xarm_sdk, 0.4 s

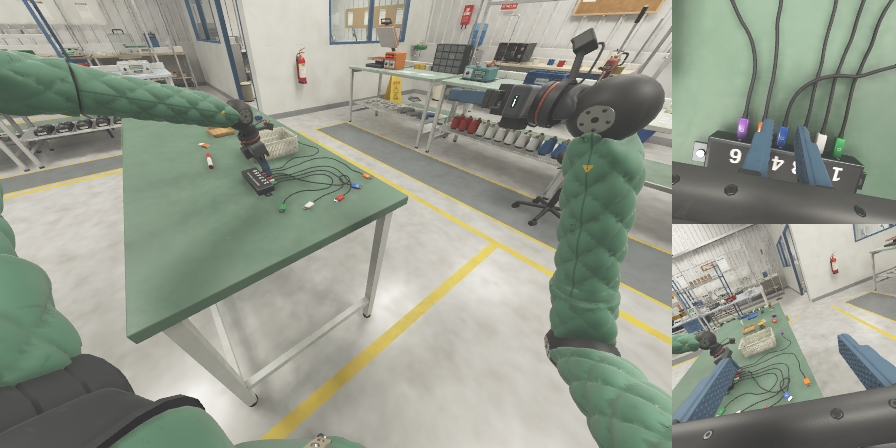R 735 -114 331, 70 71 -8, 70 -71 -12, 110. L 829 479 33, 18 -15 -97, -63 -78 1, 23. Camera 152 27 434, 73 20 -65, 26 -97 0
right.set_servo_cartesian([734.8, -113.9, 330.7, -122.5, -81.8, -12.5])
right.set_gripper_position(850)
left.set_servo_cartesian([829.3, 478.5, 33.4, 179.5, -13.7, -38.7])
left.set_gripper_position(177)

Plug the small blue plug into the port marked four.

right.set_servo_cartesian([728.4, -115.7, 333.9, -121.6, -82.1, -13.3])
left.set_servo_cartesian([816.0, 486.9, 124.6, 180.1, -14.0, -38.8])
left.set_gripper_position(466)
